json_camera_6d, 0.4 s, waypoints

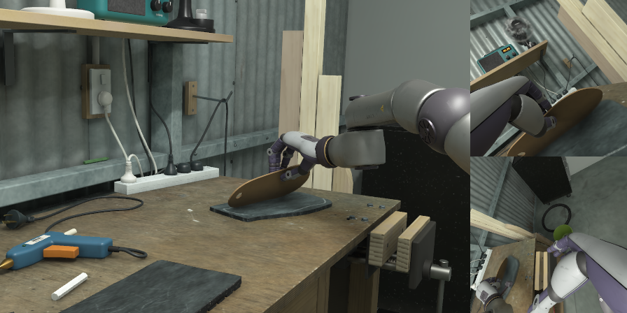R 525 -78 1104, -91 36 20, 37 50 78, 106, tips 16 -12 136, 28 115 137, 6 116 138, -18 116 134. L 106 36 1290, -45 64 62, 46 76 -46, 0, tips 17 -41 135, 23 -56 138, 6 -55 136, -12 -55 132. Camera 322, 3 -99 -16
{"right": {"position": [0.525, -0.078, 1.104], "rotation": [-0.183, -0.784, 0.593, 0.371, 0.504, 0.780], "gripper": 0.106, "thumb": [0.016, -0.012, 0.136], "index": [0.028, 0.115, 0.137], "middle": [0.006, 0.116, 0.138], "ring": [-0.018, 0.116, 0.134]}, "left": {"position": [0.106, 0.036, 1.290], "rotation": [0.766, -0.076, 0.639, 0.459, 0.761, -0.459], "gripper": 0.000, "thumb": [0.017, -0.041, 0.135], "index": [0.023, -0.056, 0.138], "middle": [0.006, -0.055, 0.136], "ring": [-0.012, -0.055, 0.132]}}

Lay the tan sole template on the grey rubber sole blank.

{"right": {"position": [0.525, -0.078, 1.104], "rotation": [-0.183, -0.784, 0.593, 0.370, 0.504, 0.780], "gripper": 0.106, "thumb": [0.016, -0.012, 0.136], "index": [0.028, 0.115, 0.137], "middle": [0.005, 0.116, 0.138], "ring": [-0.018, 0.116, 0.134]}, "left": {"position": [0.111, 0.066, 1.288], "rotation": [0.768, -0.079, 0.635, 0.510, 0.676, -0.532], "gripper": 0.000, "thumb": [0.017, -0.040, 0.135], "index": [0.023, -0.057, 0.138], "middle": [0.005, -0.057, 0.136], "ring": [-0.012, -0.056, 0.132]}}
